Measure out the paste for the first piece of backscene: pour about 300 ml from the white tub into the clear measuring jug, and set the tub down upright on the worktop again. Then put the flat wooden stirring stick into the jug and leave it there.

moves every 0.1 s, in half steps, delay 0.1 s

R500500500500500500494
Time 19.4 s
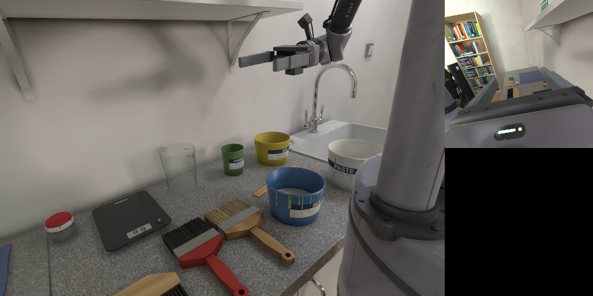C522 R519506392416507446446494584110e580444373

R502502502500502500500
R506506501500504500488
R514510503502510498500
R521518504502516498494
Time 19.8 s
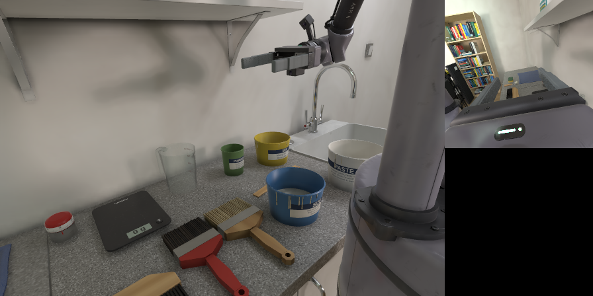C522 R520507392415507448448494585098e580444373

R531526505502522496500
R539534508501528494493
R545538509501532492500
R547542509501534490494
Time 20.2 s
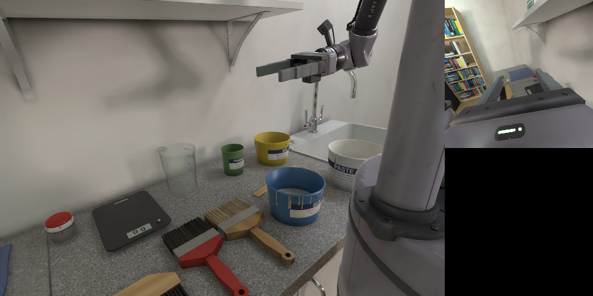C522 R527513394407510466465494593085e587442371

R549544509499534488500
R551544509497534486494
R553546509496534484500
R555546510498534484494
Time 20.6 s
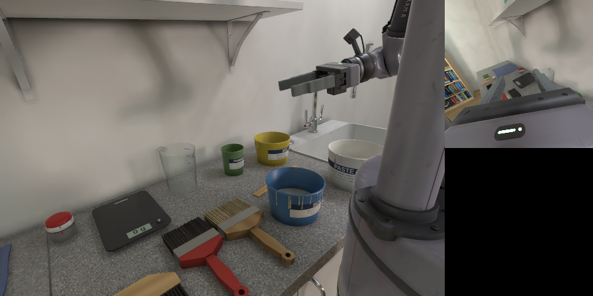C522 R539523396402518492491498600073e596440368

R555546510496532482500
R557548508494532483494
R559550508494532481500
R561550508494532479494
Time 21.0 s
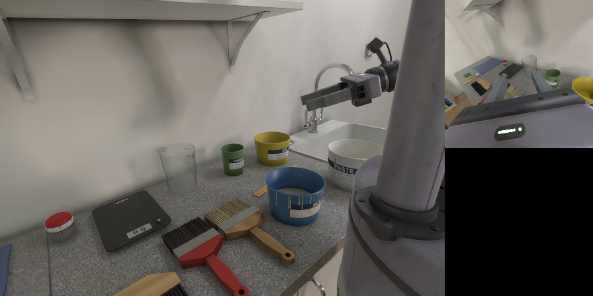C522 R552534398406530516517501599061e605438364

R561552508494530477500
R563552508494528477495
R565554507493528475500
R567554505491526473500
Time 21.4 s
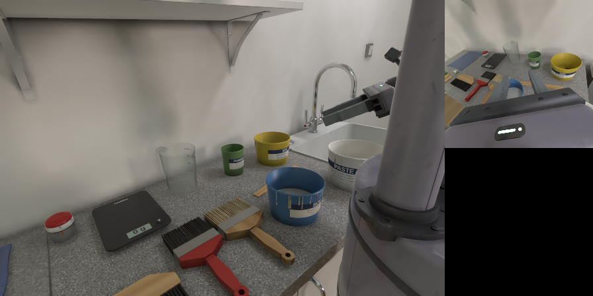C522 R566545400418545535539501592050e611437359

R569554505489524471500
R569556505489522469500
R567554503489520469500
R564548501489518469500
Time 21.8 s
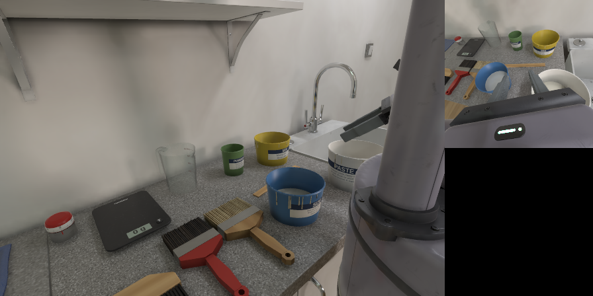C522 R581558400436563544555498584050e614437356

R554540500489514473500
R542532500490512477500
R530524501492508483500
R518514502495504488500
